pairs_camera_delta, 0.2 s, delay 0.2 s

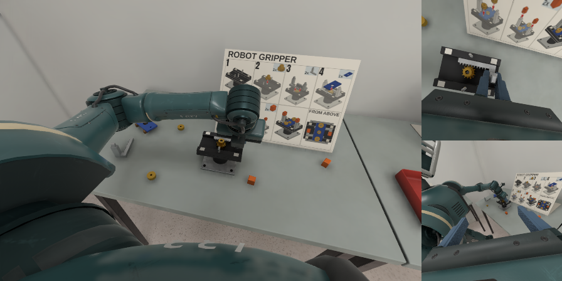R 390 111 63, -72 -33 60, 68 -48 55, 110. L 82 3 546, 10 34 94, 97 16 -16, 13. Base. Head 33 45. Camera 486, 0 -71 -70

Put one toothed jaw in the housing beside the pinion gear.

R: position x=+0 y=+0 z=+0 | L: rotation rx=+0.0 ry=+0.0 rz=+0.1 grip=+15 | base forward=+0 left=+0 turn_left=+0.0
